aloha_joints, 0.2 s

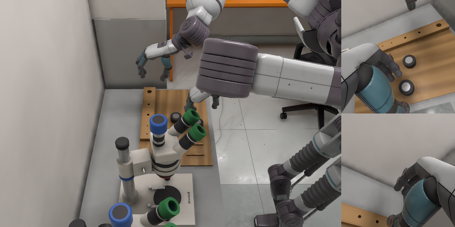R joints 133 52 -124 127 -139 69 -81, 680 -200 1057, 18 -3 -98, 97 -17 18, 57, tips 21 19 153, 34 97 155, 9 97 155. L joints 133 14 -125 131 -121 63 -42, 479 -97 970, -18 -19 -96, -97 -13 21, 59, tips 21 -18 153, 33 -98 155, 9 -98 154. Torso joints 498. Base. Camera 618 868 1893, 0 -71 -70, -100 1 0
[2.315, 0.246, -2.181, 2.286, -2.112, 1.098, -0.736, 0.50, 0.021, -0.018, 0.153, 0.033, -0.098, 0.155, 0.009, -0.098, 0.154, 2.322, 0.913, -2.160, 2.218, -2.427, 1.210, -1.407, 0.48, 0.021, 0.019, 0.153, 0.034, 0.097, 0.155, 0.009, 0.097, 0.155, 0.498, 0.000, 0.000, 0.000]

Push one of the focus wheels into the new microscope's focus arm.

[2.223, 0.166, -2.175, 2.248, -2.257, 1.302, -0.837, 0.50, 0.021, -0.018, 0.153, 0.033, -0.098, 0.154, 0.009, -0.098, 0.154, 2.321, 0.910, -2.160, 2.216, -2.426, 1.211, -1.407, 0.48, 0.021, 0.019, 0.153, 0.033, 0.097, 0.155, 0.009, 0.097, 0.155, 0.497, 0.000, 0.000, 0.000]
